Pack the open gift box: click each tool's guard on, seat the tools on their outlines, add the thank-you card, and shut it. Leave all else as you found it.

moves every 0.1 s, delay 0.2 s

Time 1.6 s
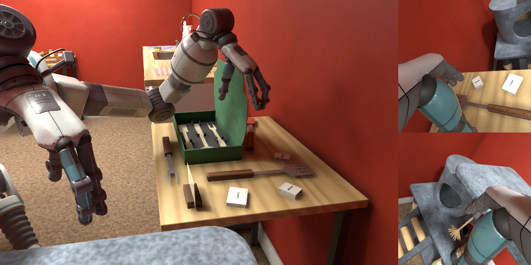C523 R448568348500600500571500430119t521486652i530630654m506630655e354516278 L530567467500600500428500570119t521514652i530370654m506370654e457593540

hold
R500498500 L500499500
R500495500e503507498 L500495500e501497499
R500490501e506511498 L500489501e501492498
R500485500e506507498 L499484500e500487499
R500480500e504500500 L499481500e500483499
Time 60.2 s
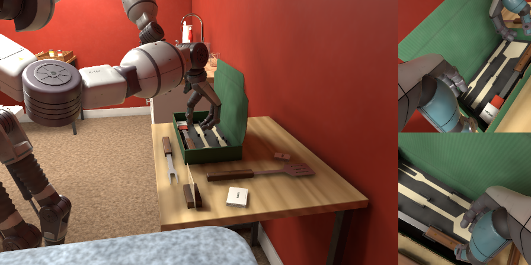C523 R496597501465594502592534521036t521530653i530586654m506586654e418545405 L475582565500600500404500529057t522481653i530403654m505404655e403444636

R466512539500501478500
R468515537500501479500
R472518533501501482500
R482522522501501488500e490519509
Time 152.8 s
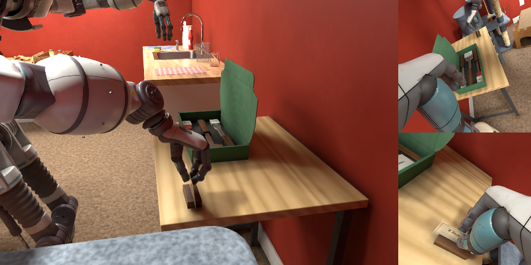C523 R492607424500600500599500517000t521548654i530566655m506567655e404513330 L455533633500600500459500591093t522499653i530385655m505385655e337495662

R499482500m500498499
R500478499t501507498m500497499
R500474500500499501500
R501476503499493502500
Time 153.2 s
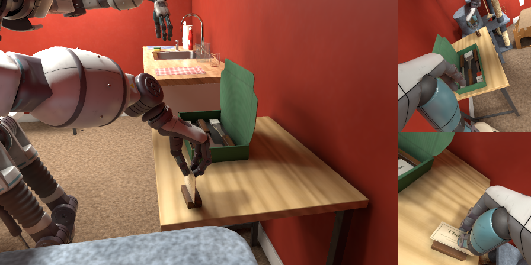C523 R492601424500600500599500517000t521549653i529565655m506568654e402511329 L455533633500600500459500591093t522499653i530385655m505385655e337495662

R501483507499485505500e504490500
R501487513498479507500
R502487519497476507500
R501489525496474508500
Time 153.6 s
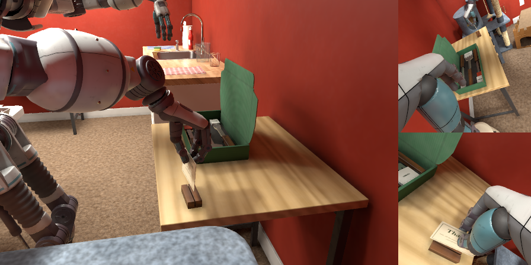C523 R492592426496600498595505530000t521549653i529565655m505568654e404507329 L454533633500600500459500591093t522499653i530385655m505385655e337495662

R501491530495472508500
R500491536494469508500
R500493541493467508500
R500494545491466507500e551511537
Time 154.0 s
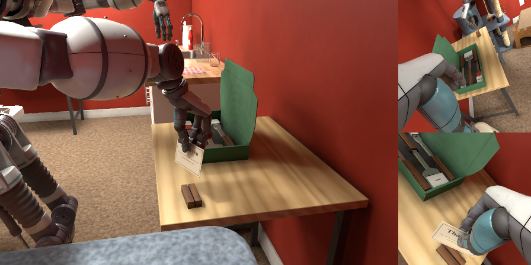C523 R492588436487599489576517563000t521549653i529565655m505568654e416511335 L455533633500600500459500591093t522499653i530385655m505385655e337495662

R499495548490465506500e555509544
R499495551489464505500e556508551
R498497553488463503500
R498498554487462501500
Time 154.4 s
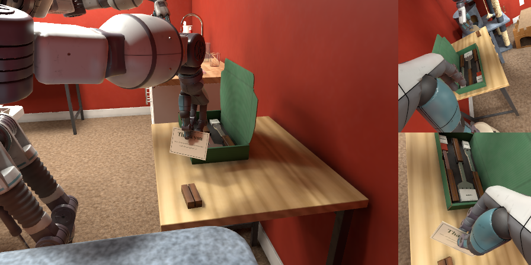C523 R492585454488595470535532588000t521549653i529565655m505568654e438515352 L455533633500600501459500591093t522499653i530385655m505385655e337495662

R496500554487461500500
R497500554487461498500e543499567
R497501553488462496500e538496566
R496502552489462495500e532495564
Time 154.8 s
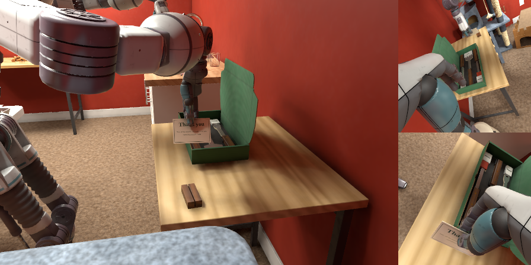C523 R492585475509587452485549586000t521549653i529565655m505568654e458517379 L455533633500600501459500591093t522499653i530385655m505385655e337495662

R496504550489462494500e526496561
R498503548491463492500e520494556
R498504545492464491500e515494549
R498506540494466491500e511495541
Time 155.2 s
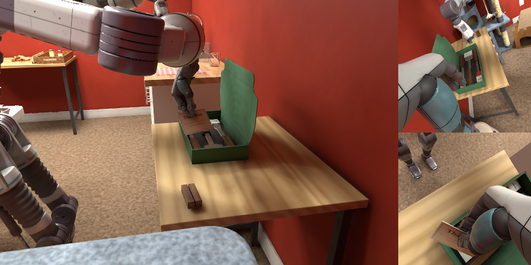C523 R493585496542577453449563558000t521549653i529565655m505568654e469514404 L455533633500600500459500591093t522499653i530385655m505385655e337495662

R500507537495467490500e508494533
R502507533497469490500
R503508529498470491500
R504509523499472492500
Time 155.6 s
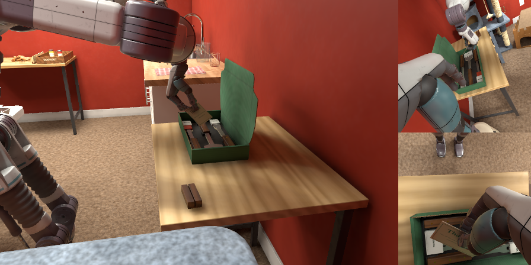C523 R494587514570566474438575523000t521549653i529565655m505568654e473512419 L455533633500600500459500591093t522499653i530385655m505385655e337495662

R505510518500475492500
R507510512500478493500
R507509508501481494500
R505506503501488496500
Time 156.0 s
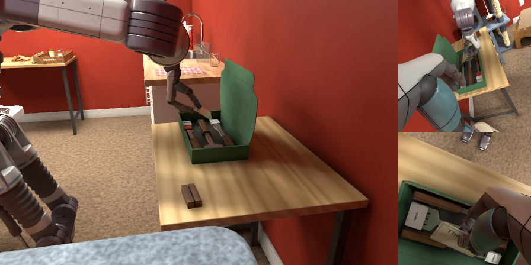C523 R497591525582557502443582499000t521549653i529565655m505568654e474512421 L455533633500600500459500591093t522499653i530385655m505385655e337495662

hold
hold
hold
R507511501
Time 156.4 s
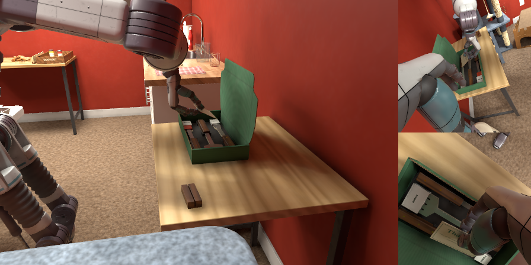C523 R499592526584553514448585491000t521549653i529565655m505568654e473512419 L455533633501600500459500591093t522499653i530385655m505385655e337495662

R513523502
R516530501
R516527502e498510506
R514524502
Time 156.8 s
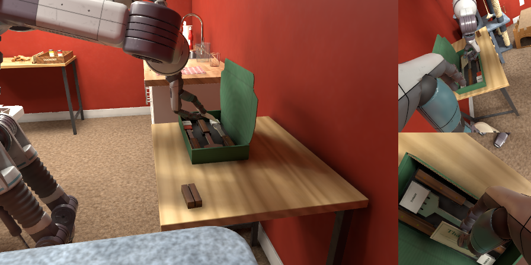C523 R503600527584553514448585491000t521549653i529565655m505568654e473516421 L455533633500600500459500591093t522499653i530385655m505385655e337495662

R511522502500500501500
R507519500
R505513500t501505498i500496499m500499499
R502508500t500502500i500499500m500499500
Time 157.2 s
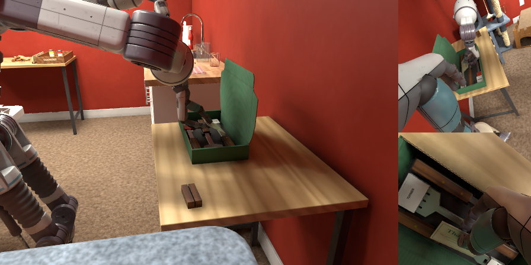C523 R508609527583554514447584491000t521549653i529565655m505568654e472520423 L455533633500600500459500591093t522499653i530385655m505385655e337495662

Rt500499500i500501500m500501500
hold
Rt500499500m500501500
Rt500499500i500501500m500502500
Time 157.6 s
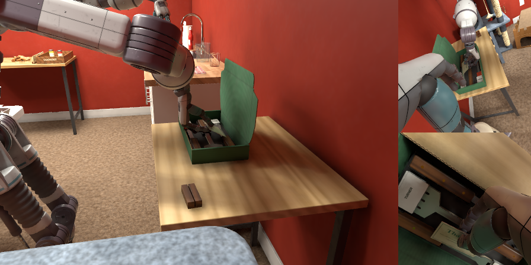C523 R508611527583554514447584491000t521547653i530567655m505569654e472521423 L455533633500600500459500591093t522499653i530385655m505385655e337495662

Rt500497500i500503500m500503500
Rt500493500i500508500m500506500
Rt500491500i500511500m500509500
Rt500494500m500506500
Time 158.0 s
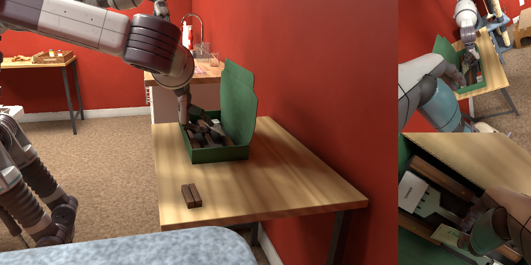C523 R508611527583554514447584491007t521544653i530570655m505572654e472521423 L455533633500600500459500591093t522499653i530385655m505385655e337495662

hold
hold
R499499500
R495496499
R490492498
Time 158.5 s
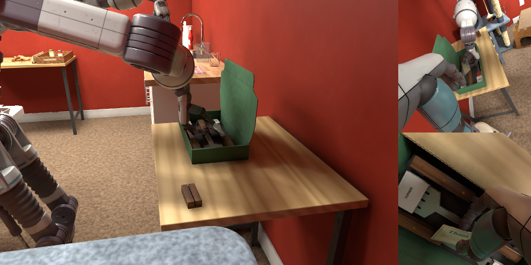C523 R508611527583554514447584491020t521538653i530578655m505578654e472521423 L455533633500600500459500591093t522499653i530385655m505385655e337495662

R486485497
R485478497m501501500
R487469498
R489466498
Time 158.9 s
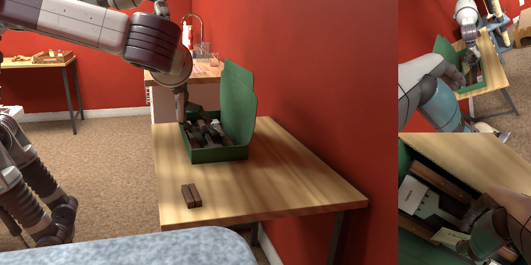C523 R504607527583554514447584491020t521538653i530578655m505578654e472518421 L455533633500600500459500591093t522499653i530385655m505385655e337495662

R494476499
hold
hold
R501500500
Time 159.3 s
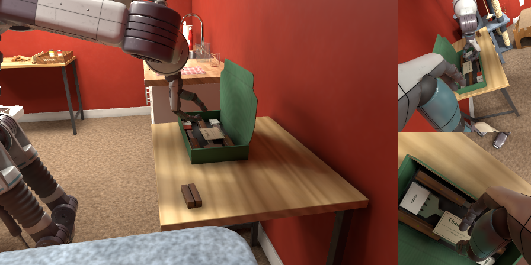C523 R500596526583554514447584491020t521538653i530578655m506579654e473514419 L454533633501600500459500591093t522499653i530385655m505385655e337495662

hold
hold
R500499500
hold
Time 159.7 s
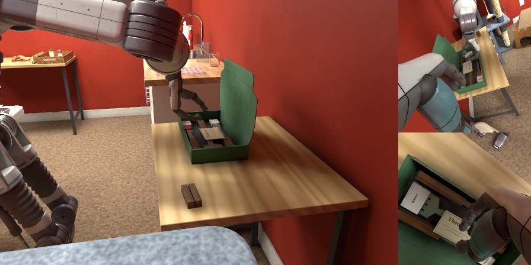C523 R500596526583554514447584491020t521538653i530579655m506579654e473514419 L455533633500600500459500591093t522499653i530385655m505385655e337495662

hold
R500500500
hold
hold
R501490500500500501500t500497500i500502500m500502500 L501496496499501499500t500496500i500503500m500503500
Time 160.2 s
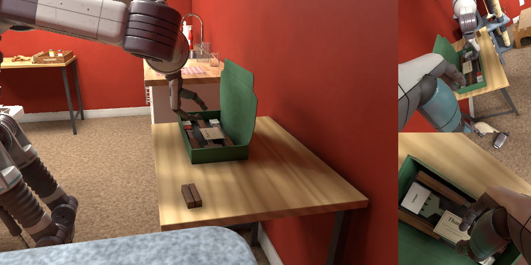C523 R500596526583554514447584491020t521538653i530579655m506579654e473514419 L455533633500600500459500591093t522499653i530385655m505385655e337495662

R503480500499500503500t500494500i500506500m500506500 L503493491497502499500t500494500i500504500m500505500
R506472500499500505500t500494500e504480498 L507495484496502498500i500504500m500505500
R508471499499500506500e503479498 L510503477496502498500t500495500i500504500m500505500
R511467499499500506500 L513512469496503498500t500495500i500505500m500505500
R513464499499500506500 L515517463495504498500t500495500m500505500
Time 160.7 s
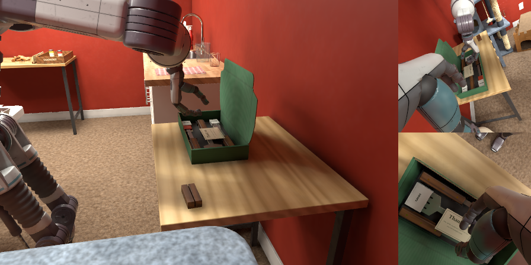C523 R502587526581558514443582491031t521533653i530584655m506584654e474507418 L457531628503600496461504592083t522494653i530389655m506390655e340496662

R514464499499500507500 L517525457494504498500t500495500i500505500m500505500
R516463499498500507500 L519529453494503498500t499495500i500505500m500505500
R518461499498500507500 L521534449494503498500t499495500i500505500m500505500
R518462499498500508500 L522538446493504498500t500496500i500505500m500505500
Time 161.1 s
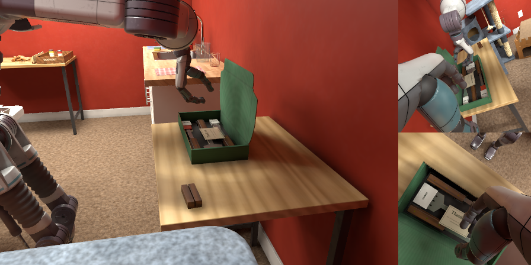C523 R507573525575565513436576489032t521532653i530584655m506585654e475499417 L463539612505599489466512593072t522488653i530395655m506396655e347503661

R519463499499500508500e502480504 L522540445493504497500t500496500i500505500m500505500e529528493
R519464499499500507500e502480506 L523542444493504497500t500496500i500505500m500505500e530529491
R519465499498500507500e501482508 L522544445493504497500t500496500i500505500m500505500e531533488
R518467499498500507500e501485510 L522546446493504497500t500496500i500505500m500505500e532537484
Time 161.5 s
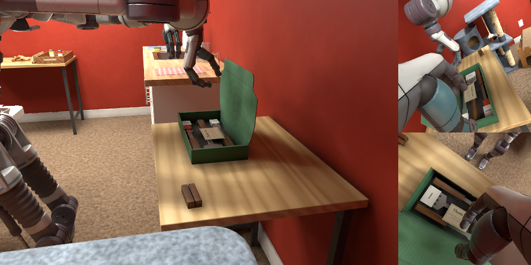C523 R514558525567573512428568488032t521532653i530584655m506585654e475491419 L471555589506598480471521593060t521483653i530402655m506403655e359515658

R517472499498500508500e501487510 L521547449493504498500t500496500i500505500m500505500e530537482
R516476498499501507500 L520546451494503498500t500496500i500505500m500505500
R515479499499501506500 L519543455494503498500t500496500i500505500m500505500
R514484499498500506500 L517542459494503498500t500496500i500505500m500505500
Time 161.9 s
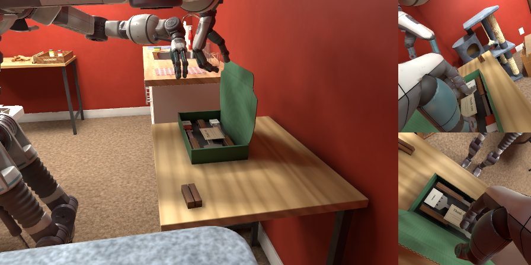C523 R520545524558581510420559486032t521532653i530584655m506585654e476485423 L480573566507595470477531592050t521478653i530408655m506409655e372530650

R512489499498500506500 L514540466495503498500t500496500i500506500m500505500
R510495500499500505500 L511536473496503498500t500496500i500506500m500505500e515526481
R507502500499500504500 L508531481496502498500t500496500i500506500m500505500e510520485
R504507499499500503500 L505526488497502499500t500496500i500506500m500505500
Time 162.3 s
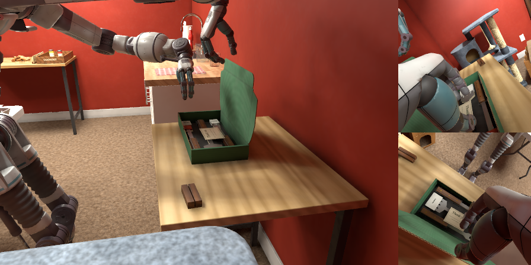C523 R525539523550586509415551486032t521532653i530584655m506585654e476484427 L486590550507592462482538591039t521474653i530414655m506415655e381544641

R502507499499500502500 L502516494498501499500t500496500i500506500m500505500
L501505498t500495500i500506500m500505500
Lt500495500i500506500m500505500
Lt500495500i500506500m500505500
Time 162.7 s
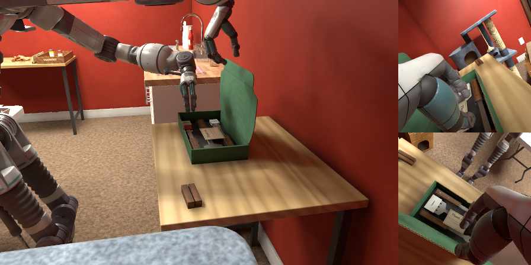C523 R527541523546588508413547485032t521532653i530584655m506585654e477485429 L488599545507591458485542589027t522469653i530422655m506421655e383549637

Lt500495500i500506500m500506500
Lt500495500i500506500m500506500
R501501501 Lt500495500i500506500m500506500
Lt500495500i500506500m500506500
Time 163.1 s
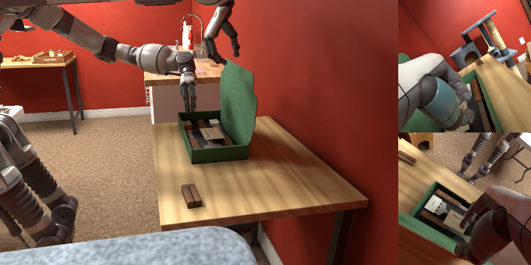C523 R527541523547588508413547485032t521532653i530584655m506585654e476485429 L488599545508591458485542589014t522463653i530429655m506428655e382548638

Lt499495500m500505500
Lt499495500
Lt500495500i500501499
Lt500494500
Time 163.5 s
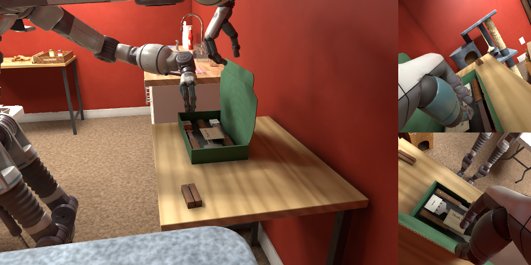C523 R527542523547588508413547485032t521532653i530584655m506585654e477485430 L488599545507591458485542589002t521457653i530435655m506435655e382548638

R505503501 L499506500t500494500
R512506503 L498517500t500498500
R518509505 L497525499500500501500t501492497i499506498m500503498
R520510506 L497526500t502484494i499512496m500506497
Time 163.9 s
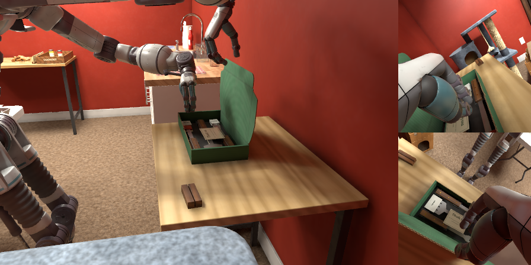C523 R528542523547588508413547485032t521532653i530584655m506585654e477486431 L487600545508591458485542589000t521451654i530435655m506436655e382550637

R518512505501500500500e500503513 L498523500t502479491i499515494m501507496
R511515503 L498520499t502487495i500510496m500503498
R506516501t500505500i500495500m500497500 L497515499t501496498i500504498m500499500
R502518500t500507500i500493500m500495500 L493511498t501501500i500501500m500497502
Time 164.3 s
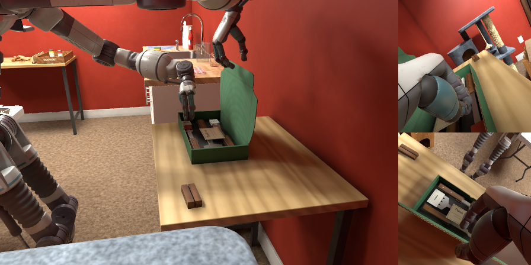C523 R536547526546589508413547485032t521532653i530584655m506585654e477488436 L486610545507591458485542589000t521448652i530436655m506439653e381554634

R501516500i500493500 L494506499i500501500e496499503
R500512501t500505500i500493500m500495500 L497502500i500501500m500499501
R500508500t500505500i500493500m500495500 Lt500499499i500501499
Rt500505500i500493499m500495500
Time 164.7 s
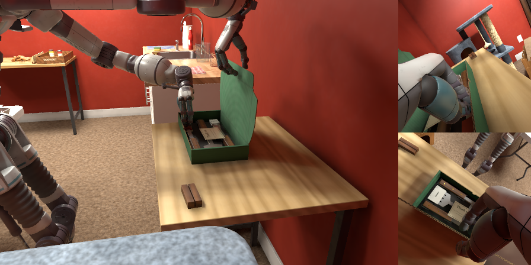C523 R537554526546588509413547485020t521538653i530578655m506580654e477492437 L485614544507591458485542589000t521451652i530436655m506437654e380554635

Rt500505500i500493499m499495500
R500500500t500505500i500499500m499495500 Lt501498500
Rt500500499m500495500 Li500502500
Rt500500499m500495500
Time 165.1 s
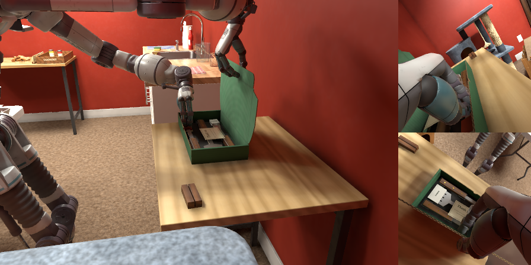C523 R537555526546588509413547485009t521543654i530571655m506574655e477492437 L484614544507591458484542589000t520451652i530436654m506437654e380554635

Rt500503499i500497499m500499500
Rt501515496i500490497m500497498 Lt501497500i500503499
Rt503526491i500483493m501494496
Rt504532487i499479491m501490495
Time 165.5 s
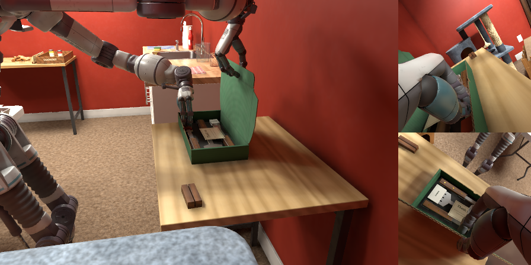C523 R537555526546588509413547485007t521543653i530571655m506571655e477492437 L484614544507591458484542589000t521451652i530436655m506437654e380554635

Rt504528489i499479491
R497500499500500497500
R491502498501500492500
R486504497502500489500t503526489m500490495
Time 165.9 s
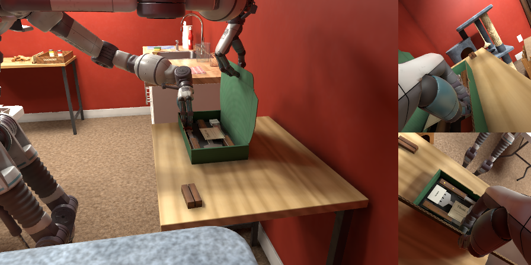C523 R537555526546589509413547485000t521549652i530569655m506570654e477492436 L484614544507591458485542589000t521450653i530436655m506437654e380554635

R484506496503500488500e499497472
R484507496503500488500
R485508497503500488500
R485509497502500488500
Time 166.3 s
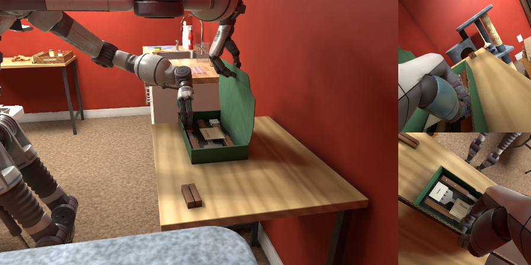C523 R531556525558581510420559486000t522549652i531569655m505570654e476491426 L484614544507591458485542589000t521450653i530436655m506437654e380554635

R486510497502500488500
R486511497502500488500
R486511497503500488500
R488512497503500487500
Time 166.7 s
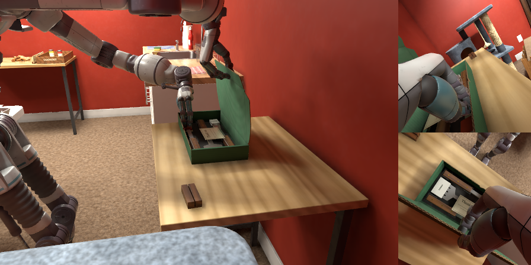C523 R525557524571570512431572488000t522548652i531568654m505569653e475491419 L484614544507591458485542589000t521450653i530436655m506437654e380554635

R490513497503500485500
R493513498503500483500
R495514498503500481500t503529488m501492497e498505492
R497515499504500479500
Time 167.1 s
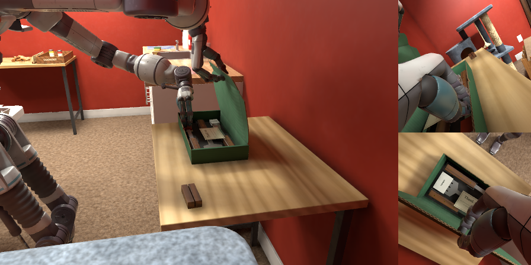C523 R520558523582555515446584491000t522548652i531567654m505569653e474492413 L484614544507591458484542589000t521450653i530436655m506437654e380555635

R498515499504500479500
R499516499504500479500
R500517499503500479500
R500518499503500480500
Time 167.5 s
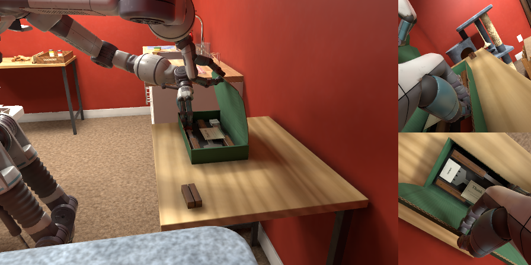C523 R518560522594529516472596496000t522548653i531567654m506568653e474496412 L484614544507591458484542589000t521450653i530436655m506437654e380554635

R500518499504500480500
R501519499504500480500
R502519500504500479500
R502516500503500484500i498485493
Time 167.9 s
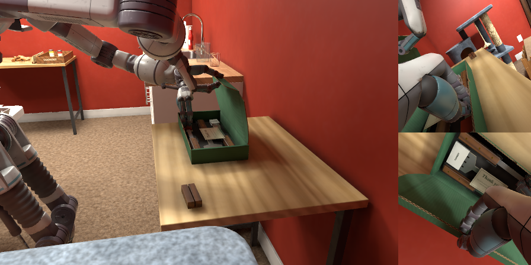C523 R518563522599499517500600501000t522547653i531565653m506566653e473504413 L484614544507591458485542589000t521450653i530436655m506437654e380554635

R501512500501500492500
R501508500t504531487i499486493
hold
hold
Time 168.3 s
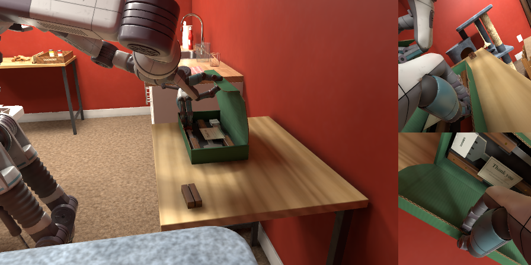C523 R518565522597480517519598504000t521546653i528563653m506565652e473510415 L484614544507591458485542589000t521450653i530436655m506437654e380554635

R502500500498500509500t504529488i500488494m500498498e502488498
R504493500496500516500t503527489i500489495
R506487501495500520500t503526490
R505488501496500519500t502519493i500491496m500498499 L501499500
